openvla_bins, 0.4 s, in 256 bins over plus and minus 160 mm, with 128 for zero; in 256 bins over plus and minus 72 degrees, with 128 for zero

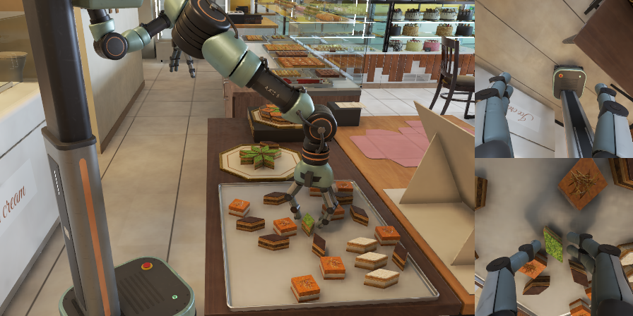R 172 140 946, -1 91 41, 89 19 -41, 39, tips 0 -29 145, 12 28 147, -12 28 147. L -226 -361 1651, -1 91 41, 63 32 -71, 126, tips 0 75 145, 12 -74 147, -12 -74 147. Base. Camera 546, 1 -91 -41

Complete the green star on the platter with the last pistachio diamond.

128 130 129 128 128 128 77 128 130 128 128 126 128 128 126 128 128 128 128 128 128 128 255 128 128 128 128 128 128 128 128 128 128 128 128
